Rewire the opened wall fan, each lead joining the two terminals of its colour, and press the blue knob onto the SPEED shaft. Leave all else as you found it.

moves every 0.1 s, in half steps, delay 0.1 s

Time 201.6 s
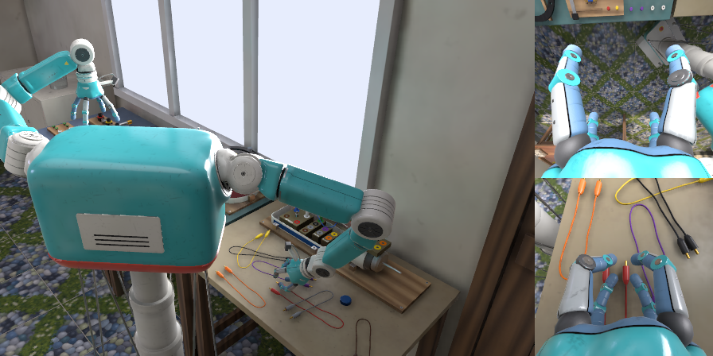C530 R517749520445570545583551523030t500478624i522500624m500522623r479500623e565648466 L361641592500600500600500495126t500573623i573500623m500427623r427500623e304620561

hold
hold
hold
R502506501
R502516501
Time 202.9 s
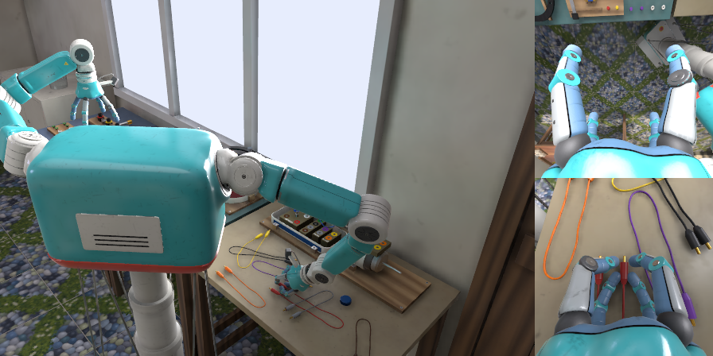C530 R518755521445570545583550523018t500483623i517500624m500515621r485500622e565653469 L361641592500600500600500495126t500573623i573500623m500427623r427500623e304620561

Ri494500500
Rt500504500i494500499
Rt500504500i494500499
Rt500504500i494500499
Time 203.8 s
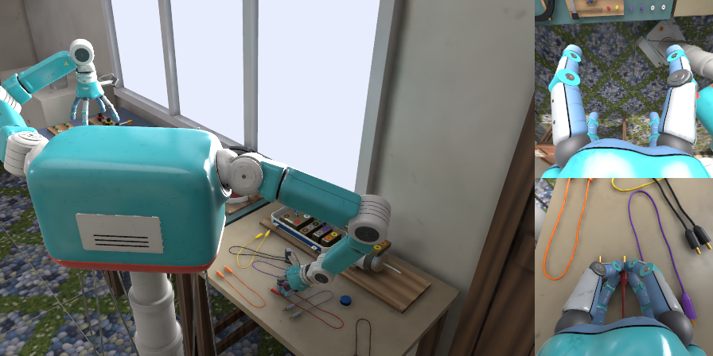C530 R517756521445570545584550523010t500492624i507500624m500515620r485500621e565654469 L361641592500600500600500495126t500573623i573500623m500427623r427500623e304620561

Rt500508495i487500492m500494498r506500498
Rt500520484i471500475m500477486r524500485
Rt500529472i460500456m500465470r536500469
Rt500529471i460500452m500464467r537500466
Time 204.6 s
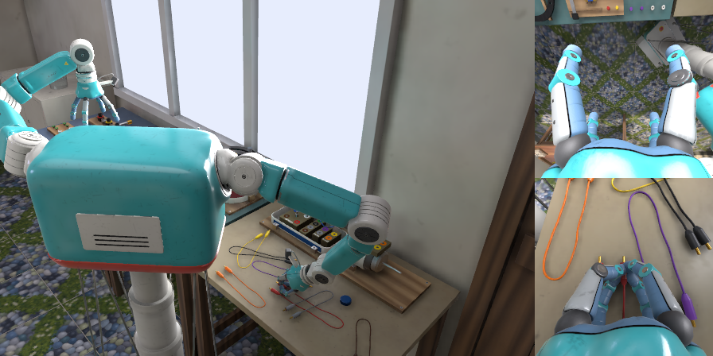C530 R517756521445570546583551523002t500497620i506500623m500513620r487500620e565654469 L361641592500600500600500495126t500573623i573500623m500427623r427500623e304620561

R500498497
R500482497e506482505
R488460514504498490500e509470502
R467438538511492478500t500522481i464500463m500469475r531500474
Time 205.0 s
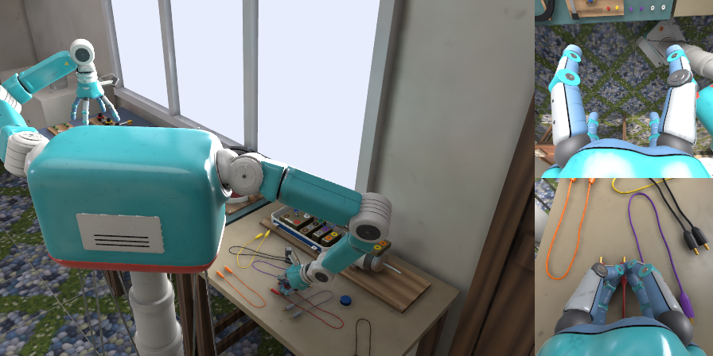C530 R517752522447571546585548524002t500498620i505500623m500513620r487500620e566651469 L361641592500600500600500495126t500573623i573500623m500427623r427500623e304620561

R445440561514484465500t500518486i468500471m500474481r527500480
R432458579519478453500
R428474589522474445500e486572538
R430484587520472440500e477592560
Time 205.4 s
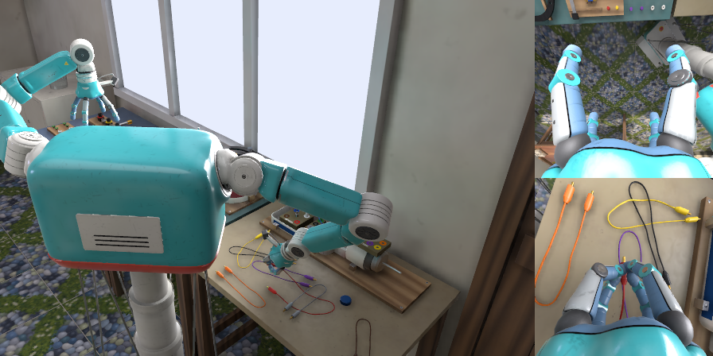C530 R504743538464579549590515541002t500498620i506500623m500513620r487500620e564657472 L361641592500600500600500495126t500573623i573500623m500427623r427500623e304620561

R435486587515472439500e471596583
R444486583513470440500e462592599
R465480586510468437500e461568612
R492474586504468437500e467536617
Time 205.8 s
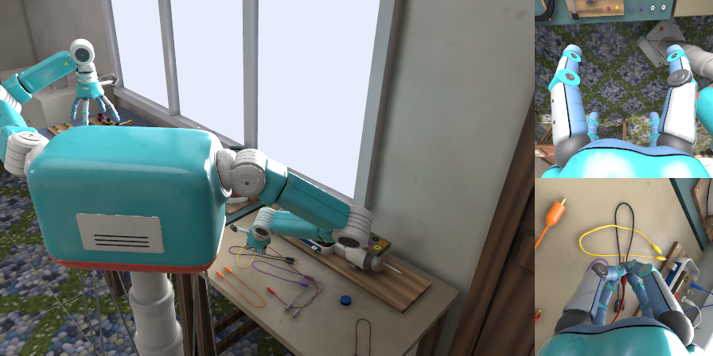C530 R493740557490584553575472560002t500498620i506500623m500513620r487500620e557675492 L361641592500600500600500495126t500573623i573500623m500427623r427500623e304620561

R523468581500468436500
R549466572496468438500
R570462560493468438500
R582462552488470437500
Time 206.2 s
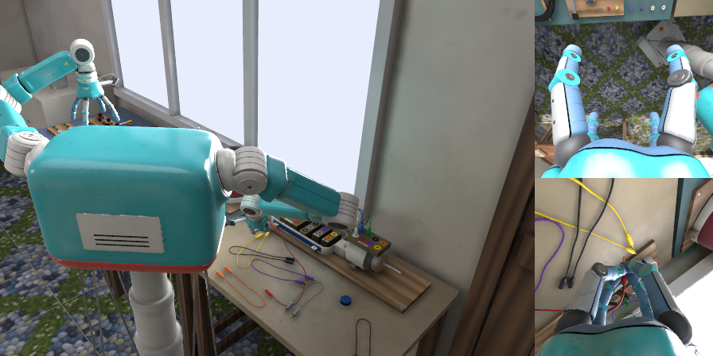C530 R502733573516584551539447575002t500498620i506500623m500513620r487500620e555672512 L361641592500600500600500495126t500573623i573500623m500427623r427500623e304620561

R590464552484470439500
R596468554483472443500e512442545
R590490554482476450500
R573526550485482463500
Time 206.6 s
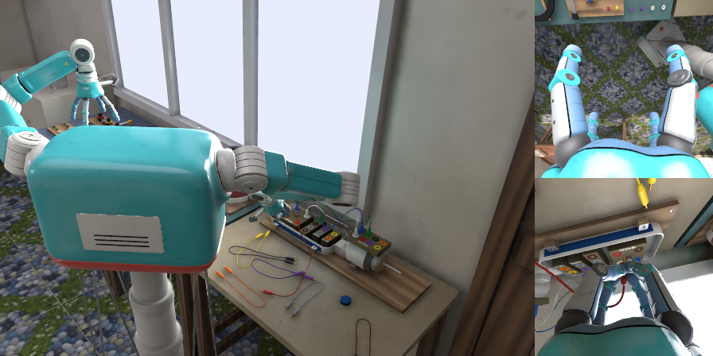C530 R522728584541578547500448586002t500498620i506500623m500513620r487500620e557661522 L361641592500600500600500495126t500573623i573500623m500427623r427500623e304620561

R551542539488488477500
R533532526t500520484i466500468m500472479r528500478
R518516516t500519485i467500469m500473480r528500479
Rt500518486i468500471m500474481r527500480
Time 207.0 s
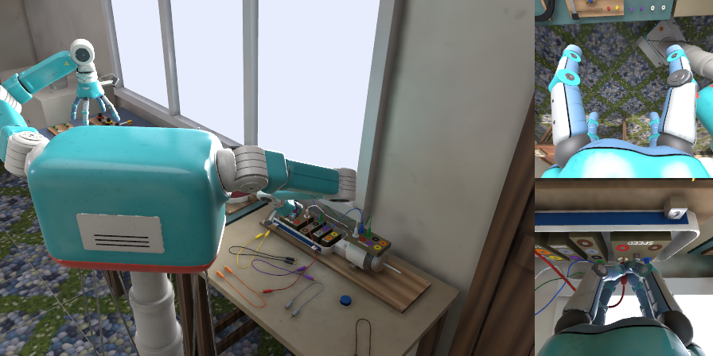C530 R531735591546576545490454588002t500498620i506500623m500513620r487500620e555663524 L361641592500600500600500495126t500573623i573500623m500427623r427500623e304620561

hold
hold
R500498500
hold
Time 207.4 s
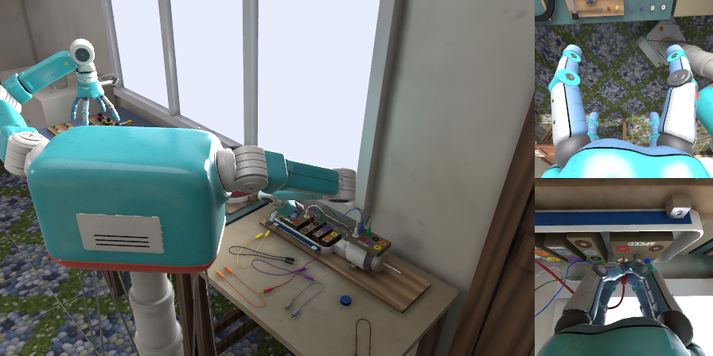C530 R531735591546576545490454588002t500498620i506500623m500513620r487500620e555663524 L361641592500600500600500495126t500573623i573500623m500427623r427500623e304620561

hold
hold
hold
hold
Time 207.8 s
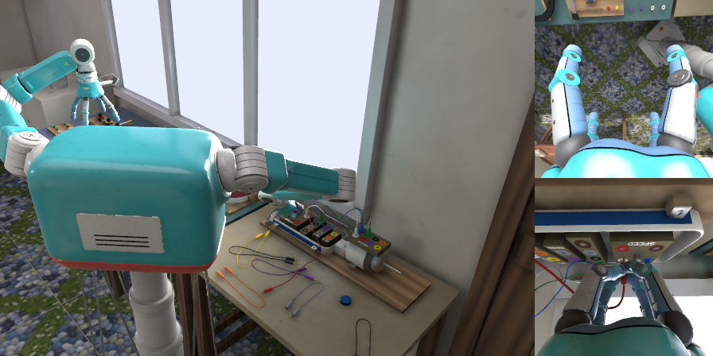C530 R531735591546576545490454588002t500498620i506500623m500513620r487500620e555663524 L361641592500600500600500495126t500573623i573500623m500427623r427500623e304620561

hold
hold
hold
hold
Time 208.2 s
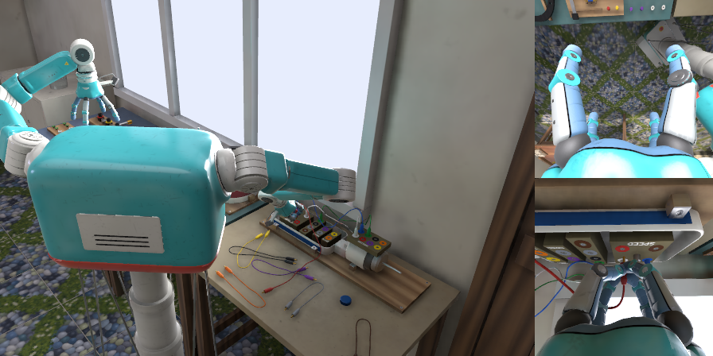C530 R531735591546576545490454588002t500498620i506500623m500513620r487500620e555663524 L361641592500600500600500495126t500573623i573500623m500427623r427500623e304620561

hold
hold
hold
hold
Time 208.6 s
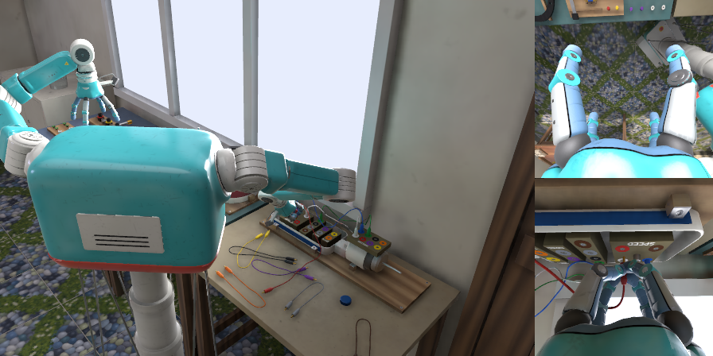C530 R531735591546576545490454588002t500498620i506500623m500513620r487500620e555663524 L361641592500600500600500495126t500573623i573500623m500427623r427500623e304620561

hold
hold
hold
hold
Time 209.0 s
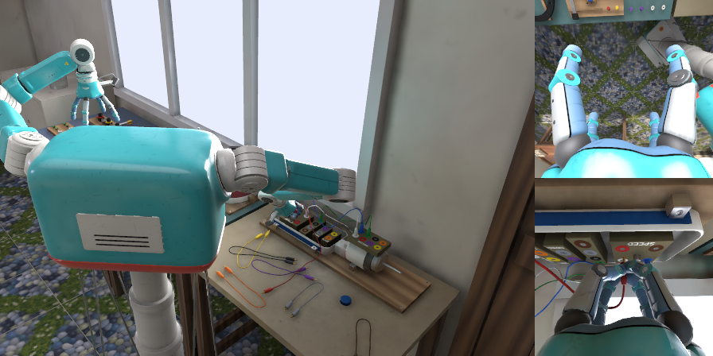C530 R531735591546576545490454588002t500498620i506500623m500513620r487500620e555663524 L361641592500600500600500495126t500573623i573500623m500427623r427500623e304620561

hold
hold
R504504498498500499500
R506510500498498499500
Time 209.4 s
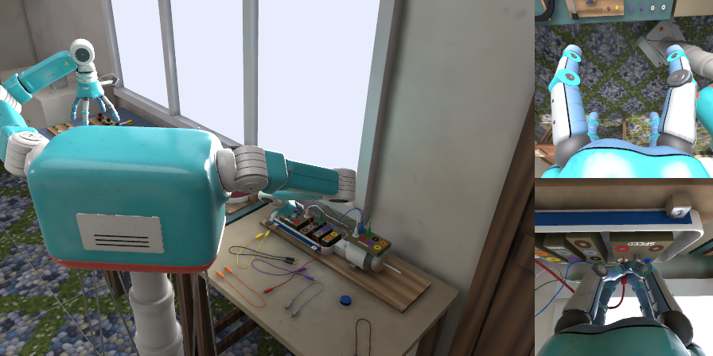C530 R531736591547576545490454588002t500498620i506500623m500513620r487500620e555663524 L361641592500600500600500495126t500573623i573500623m500427623r427500623e304620561

R504512498
R501512498
R501510498
R498508499
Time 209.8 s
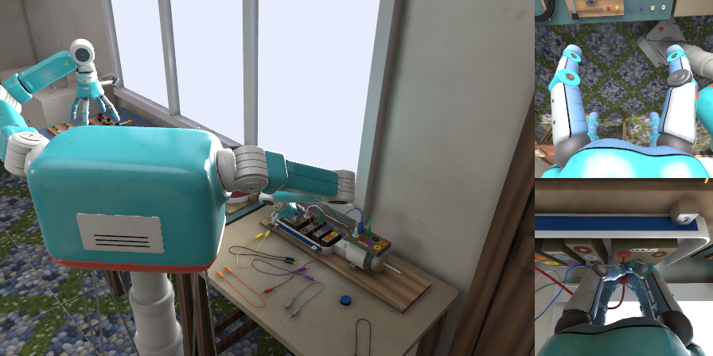C530 R532739591546576545489454588002t500498620i506500623m500513620r487500620e554664524 L361641592500600500600500495126t500573623i573500623m500427623r427500623e304620561

R500508497
R500508497
Rt500521483i465500465m500470477r530500476
R501504498t500523479i462500459m500467472r533500471
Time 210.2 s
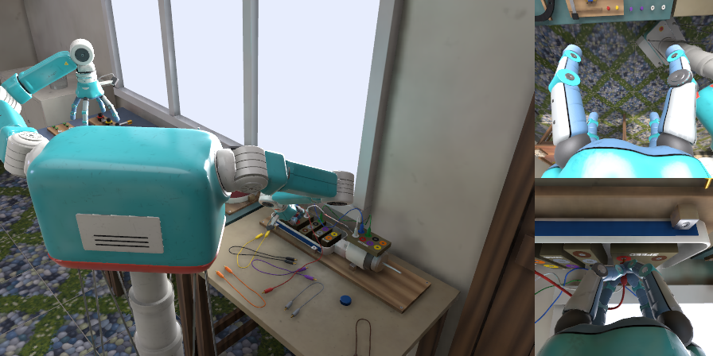C530 R532740591546576545489454588002t500498620i506500623m500513620r487500620e554665524 L361641592500600500600500495126t500573623i573500623m500427623r427500623e304620561

Rt500526476i460500454m500465467r536500466
hold
hold
hold
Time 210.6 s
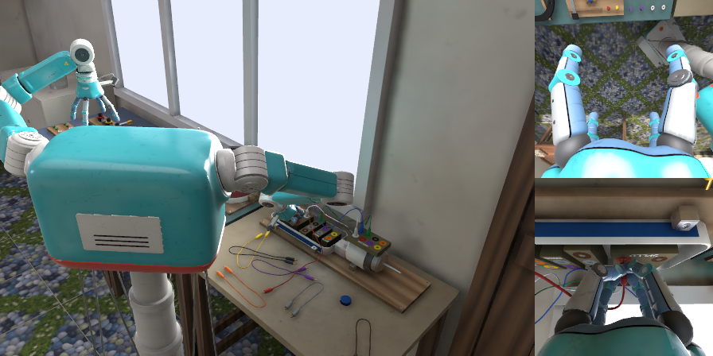C530 R532740591546576545489454588002t500498620i506500623m500513620r487500620e554665524 L361641592500600500600500495126t500573623i573500623m500427623r427500623e304620561

hold
R500504500499502502500
R500510500
R501516498
R501520498
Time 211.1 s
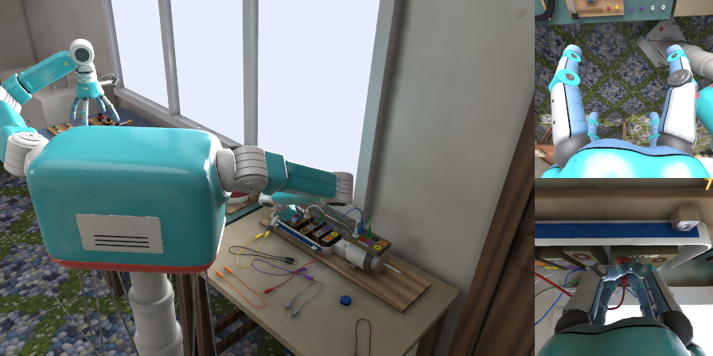C530 R532741591547576545490454588002t500498620i505500623m500513620r487500620e553666524 L361641592501600500600500495126t500573623i573500623m500427623r427500623e304620561

R501524498
R501520498
R501524498
R501528498
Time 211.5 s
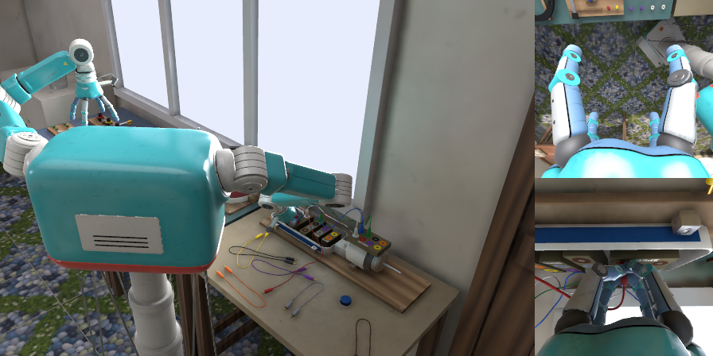C530 R532742591547575546490453588002t500498620i505500623m500513620r487500620e553667524 L361641591501600501600499495126t500573623i573500623m500427623r427500623e304620561

hold
Rt500525476
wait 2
R501514498
R501502498
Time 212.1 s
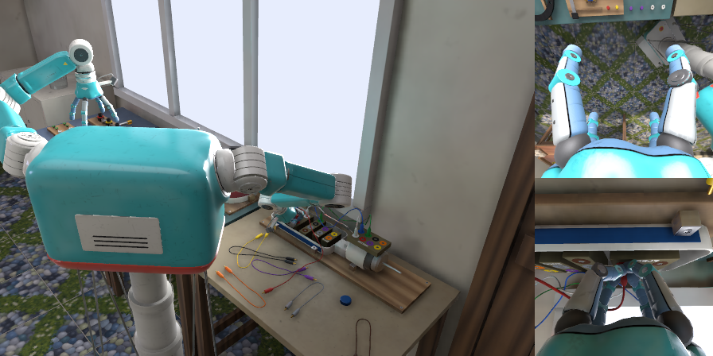C530 R532742591547575546490453588002t500498620i505500622m500513620r487500620e553667524 L361641591501600500600499495126t500573623i573500623m500427623r427500623e304620561

R501496498
R501494498
hold
Rt500519485i468500471m500473480r528500479
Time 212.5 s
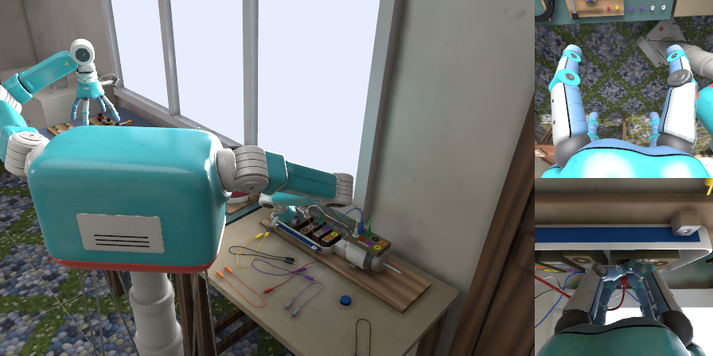C530 R532742591546577544490455589002t500498620i505500622m500513620r487500620e553666524 L361641592500600500600500495126t500573623i573500623m500427623r427500623e304620561

Rt500507495i487500492m500490494r511500494
Rt500499500i501500500m500501500r499500500
R500498500t500498500i502500500m500502500r498500500
Rt500497500i502500499m500503500r497500500e499496504
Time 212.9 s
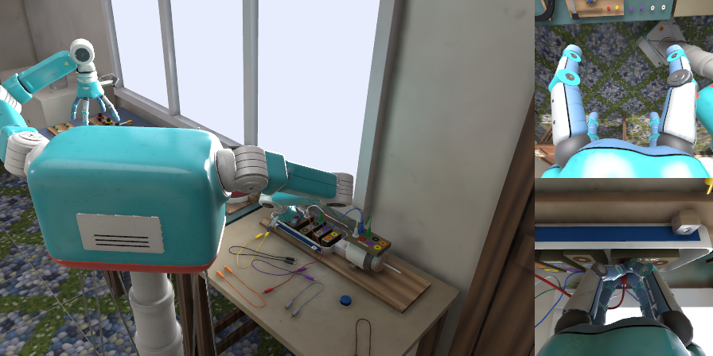C530 R532742591546577544490455589005t500496620i508500624m500515621r486500621e553666524 L361641592500600500600500495126t500573623i573500623m500427623r427500623e304620561

Rt500497500i502500499m500503500r496500500
Rt500490501i509500499m500508501r492500501
Rt500489502m500510502r490500502
Rm500508502r493500502
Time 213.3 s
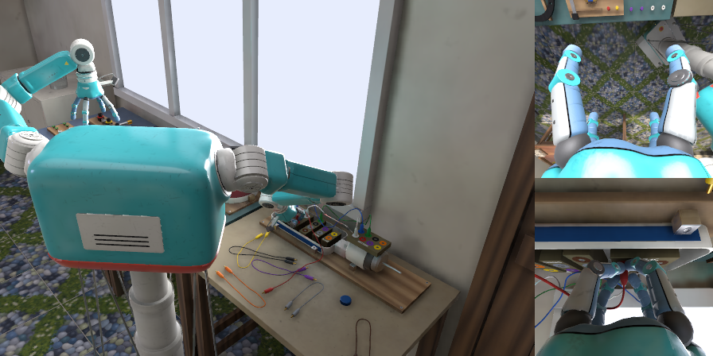C530 R532742591546577545490454588017t500489621i512500622m500520621r480500621e553666524 L361641592500600500600500495126t500573623i573500623m500427623r427500623e304620561

Rt500495502i507500502m500502502r499500502
Rt500495502i505500502m500498501r502500501
Rt500491502i508500502r502500501
Rt500490502i509500501r501500500
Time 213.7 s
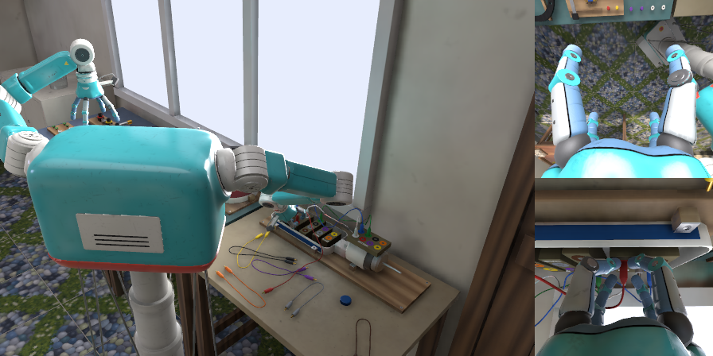C530 R532741591546576545490454588026t500484622i517500622m500524623r477500623e553666524 L361641592500600500600500495126t500573623i573500623m500427623r427500623e304620561

Rt500489502i510500501
Rt500490502i509500501
Rt500490502i508500502
Rt500490503i508500502
hold
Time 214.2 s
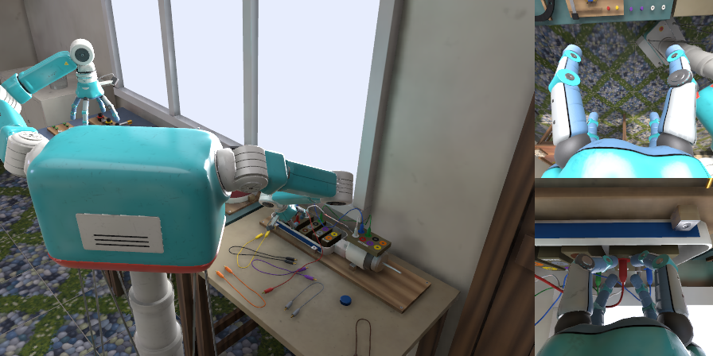C530 R532741592546576545490454588030t500479622i522500622m500523623r478500623e553665524 L361641592500600500600500495126t500573623i573500623m500427623r427500623e304620561

Rt500498501i499500500m500495498r506500498
Rt500505499i491500497m500488496r513500495
R498504493t500510496i484500493m500482492r518500491
R492492488t500508497i486500494m500486494r514500493
R483476477t500494503i507500504m500508503r491500503
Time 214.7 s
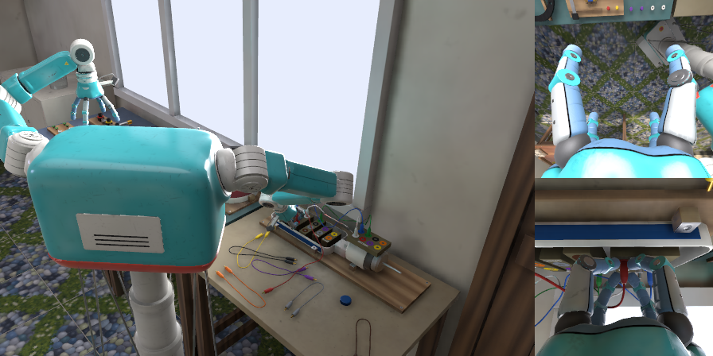C530 R532741591546577544490454589015t500487619i510500617m500515621r486500620e554665524 L361641592500600500600500495126t500573623i573500623m500427623r427500623e304620561

R468460451495500509500m500510503r489500504
R460454423489500519500r488500504
R471470435487500518500m500505501r495500501
Rm500501500
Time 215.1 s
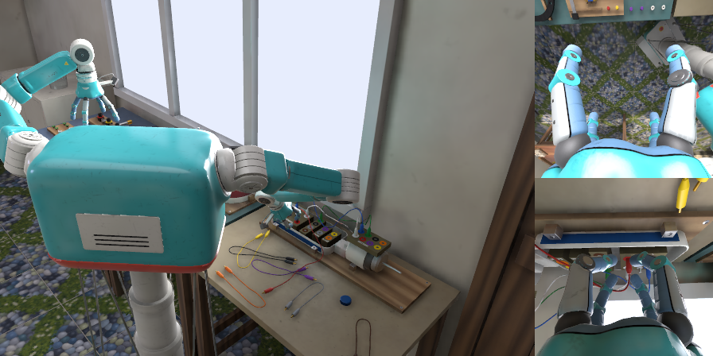C530 R525734579539583540494459591032t500478623i522500623m500524623r476500624e558661519 L361641592500600500600500495126t500573623i573500623m500427623r427500623e304620561

R498498496497502503500i501500500m500499500r501500500
Rr501500500
hold
hold
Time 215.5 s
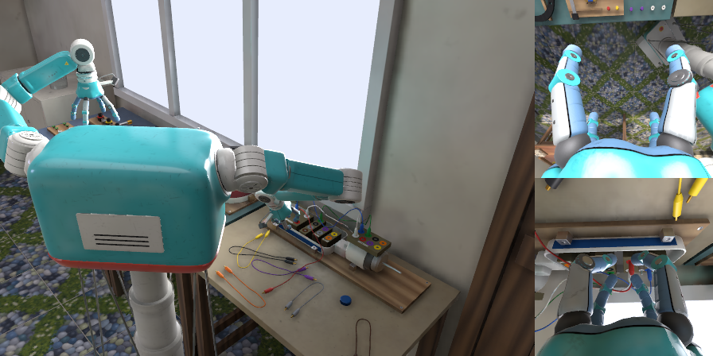C530 R524734578538584538496460592032t500478623i522500623m500523623r477500623e558660519 L361641592500600500600500495126t500573623i573500623m500427623r427500623e304620561

R498484493499500502500
R494472479495500506500
R488476447486502519500
R480488414476502534500
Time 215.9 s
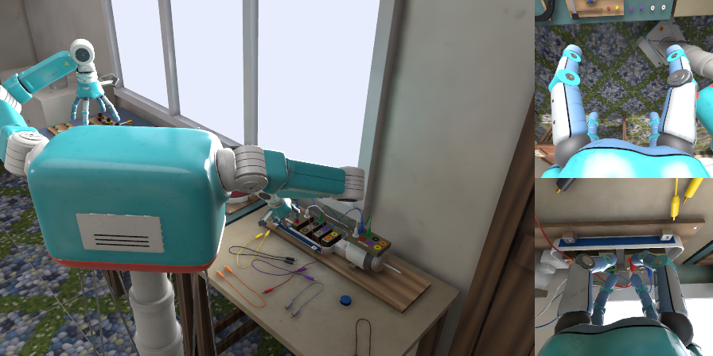C530 R523730573532588534499465594032t500478623i522500623m500523623r477500623e561657516 L361641592500600500600500495126t500573623i573500623m500427623r427500623e304620561

R477498398466502545500
R476508397461504551500
R476512400460504553500
R477512404457504553500
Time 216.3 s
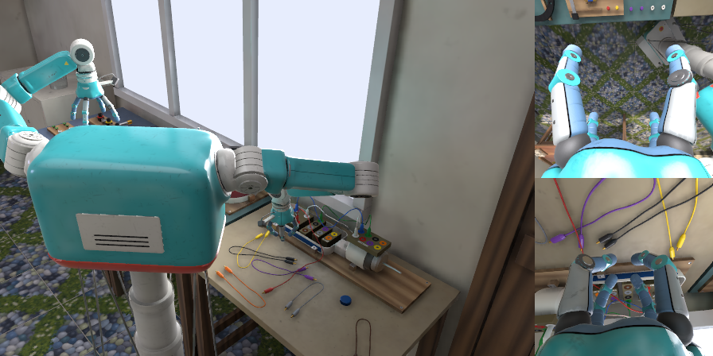C530 R517732551499600508509492599032t500478623i522500623m500523623r477500623e567646505 L361641592500600500600500495126t500573623i573500623m500427623r427500623e304620561

R477514404455504551500
R476516405455504551500
R476522402454504550500
R476530402455504549500
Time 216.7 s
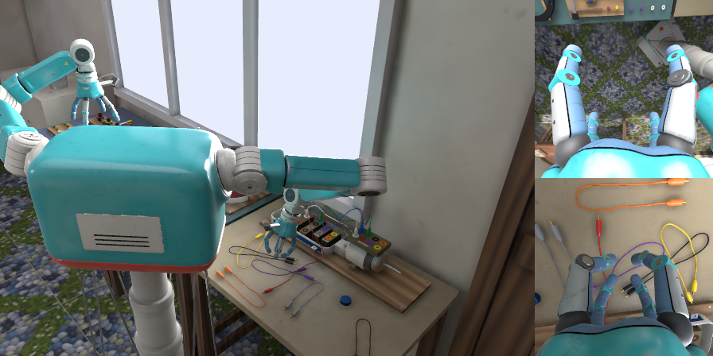C530 R511736530463590477508528596032t500478623i522500623m500523623r477500623e568643499 L361641592500600500600500495126t500573623i573500623m500427623r427500623e304620561

R477546414461504543500
R480556432471502533500
R487550460483500520500e486554501
R495536485
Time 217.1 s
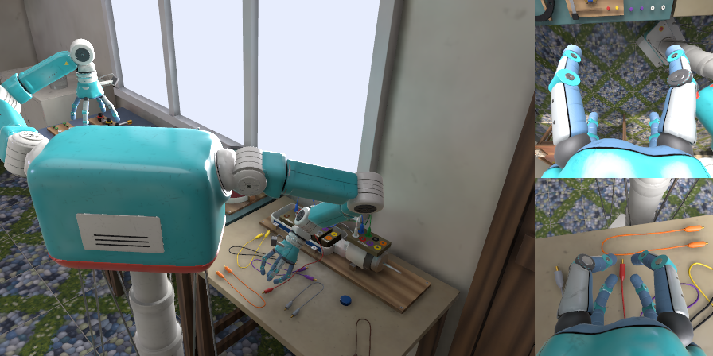C530 R507746515442571460501549587032t500478623i522500623m500523623r477500623e566654497 L361641592500600500600500495126t500573623i573500623m500427623r427500623e304620561

R500518497
hold
hold
hold
hold
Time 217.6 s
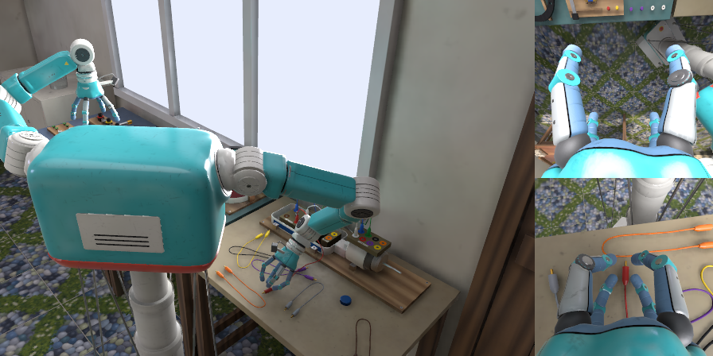C530 R507749515442571460500550587032t500478623i522500623m500523623r477500623e565656498 L361641592500600500600500495126t500573623i573500623m500427623r427500623e304620561

R500506500
R502516501500502500500
R502528501500504500500
R500532503500506500500
R499526502
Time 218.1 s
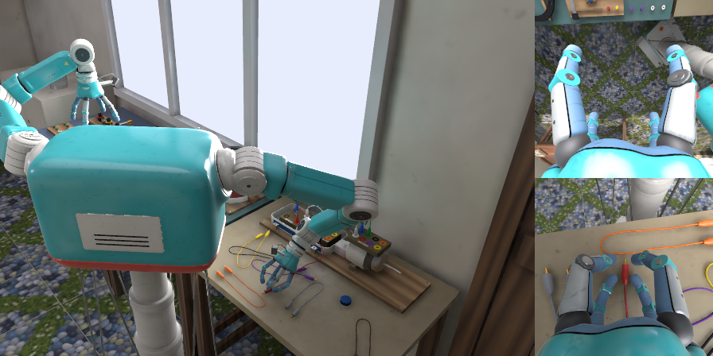C530 R507753515441571461502550587032t500478623i522500623m500523623r477500623e564661498 L361641592500600500600500495126t500573623i573500623m500427623r427500623e304620561

R500516500
Rt500505500i495500500m500498501r502500501
R501510496m500499502
Rt500505500i494500500m500505502r495500502
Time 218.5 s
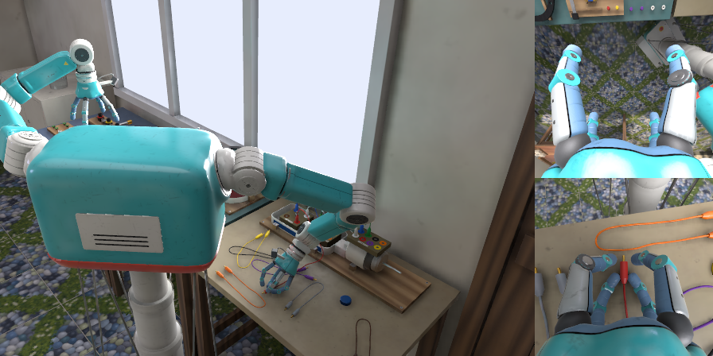C530 R507755516441571462503550587023t500480623i521500623m500516621r484500621e563662498 L361641592500600500600500495126t500573623i573500623m500427623r427500623e304620561

Rt500505500i494500500m500506502
Rt500505500i494500500
Rt500505500i494500500
Rt500505500i494500500
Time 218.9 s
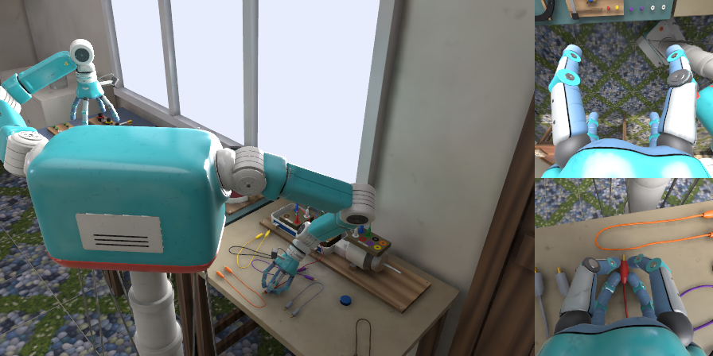C530 R507756516441571462503550587016t500486623i514500624m500515621r485500620e563662498 L361641592500600500600500495126t500573623i573500623m500427623r427500623e304620561

Rt500505500i494500500
Rt500505500i494500500
Rt500506500i493500499
Rt500506500i494500499
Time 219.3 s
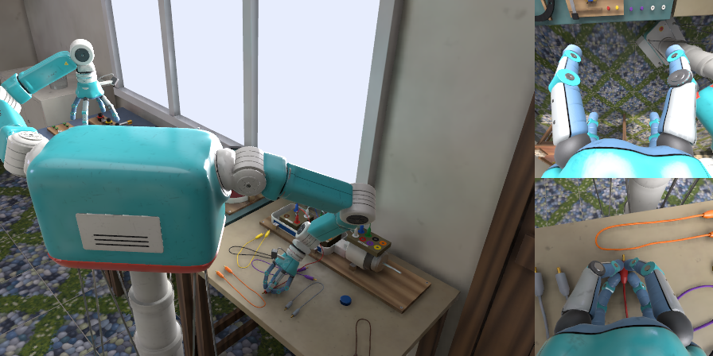C530 R507756516441571462503550587010t500492624i508500624m500515620r485500620e563662498 L361641592500600500600500495126t500573623i573500623m500427623r427500623e304620561

Rt500506496i489500494m500497499r503500500
Rt500519485i472500477m500479487r521500488
Rt500528473i461500457m500466472r534500472
Rt500530471i459500451m500463467r536500467
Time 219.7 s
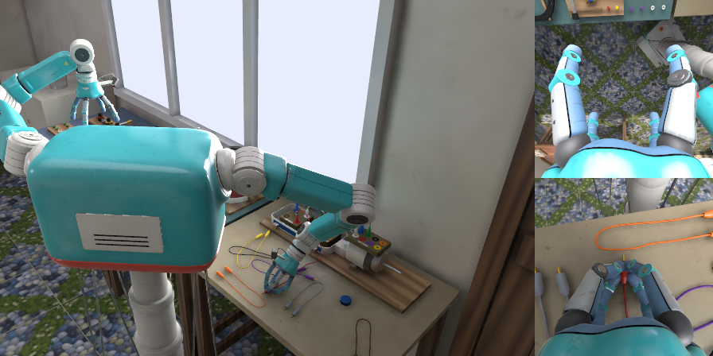C530 R507756516441571462503550587004t500496622i506500624m500514620r487500620e563662498 L361641592500600500600500495126t500573623i573500623m500427623r427500623e304620561

Rt500527474i459500452m500465468
hold
hold
hold
Re497510495
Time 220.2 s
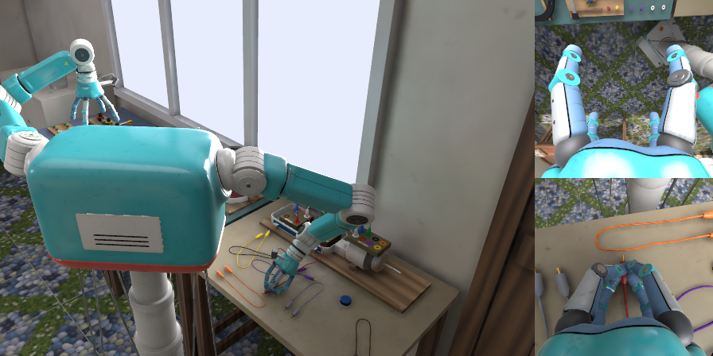C530 R507756516440570461503550587003t500497620i506500623m500513620r487500620e563662498 L361641592500600500600500495126t500573623i573500623m500427623r427500623e304620561

Re494520479
Re490530462
Re487534457
Re484536457
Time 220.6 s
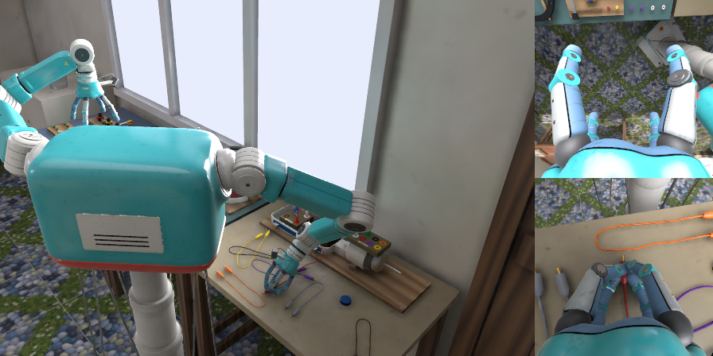C530 R507756516440570461503550587003t500497620i506500623m500513620r487500620e562666491 L361641592500600500600500495126t500573623i573500623m500427623r427500623e304620561

Re481538457
Re479538458
R501506498e473540458
Re470542458
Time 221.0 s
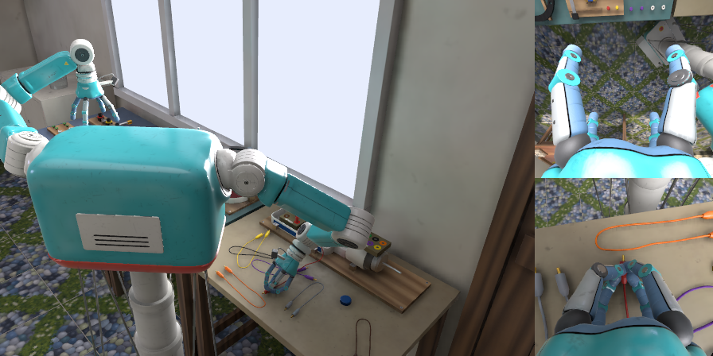C530 R507756516440570461502550586002t500497620i506500623m500513620r487500620e558674483 L361641592500600500600500495126t500573623i573500623m500427623r427500623e304620561

Re466544460
Re462544462
Re458544463
Re455544466
